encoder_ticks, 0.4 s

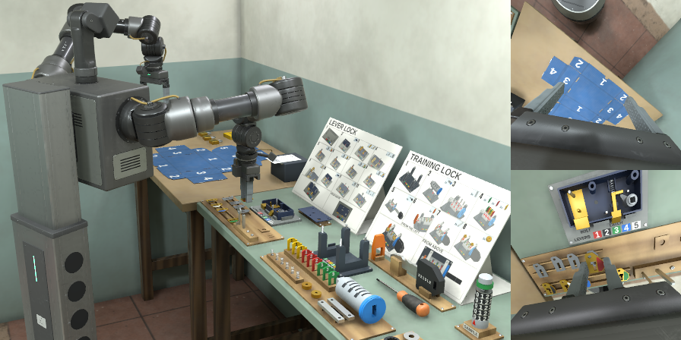R joints 102 38 -116 120 -69 -1 16, 446 -260 868, -1 0 -100, -43 -90 0, 28. L joints 130 28 -127 90 -75 35 145, 561 292 1089, 0 0 -100, 0 100 0, 110. Torso joints 700. Base. Camera -1047 -1542 1609, 73 61 -31, 64 -77 0
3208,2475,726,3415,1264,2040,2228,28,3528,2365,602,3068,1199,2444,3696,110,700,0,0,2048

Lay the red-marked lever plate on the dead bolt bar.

3199,2466,715,3188,1271,2107,2025,19,3528,2365,602,3068,1199,2444,3696,110,700,0,0,2048
